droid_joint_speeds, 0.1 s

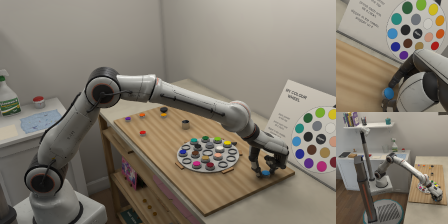R joints 50 33 82 5 34 -31, 574 -539 38, 0 0 -100, 78 -62 0, 15, tips 22 40 176, 22 92 177, 9 62 105, -14 57 93, -30 56 84. Torso joints 401. Base. Camera -442 -905 805, 71 55 -44, 58 -81 -7

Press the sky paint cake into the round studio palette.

[0.00, 0.00, -0.01, -0.02, 0.02, 0.01, 1.00, 0.004, 0.010, 0.001, 0.000, 0.000, 0.000, 0.000, 0.000, 0.000, 0.000, 0.000, -0.009, 0.000, 0.000, 0.000, 0.000, 0.000, 0.000, 0.00]
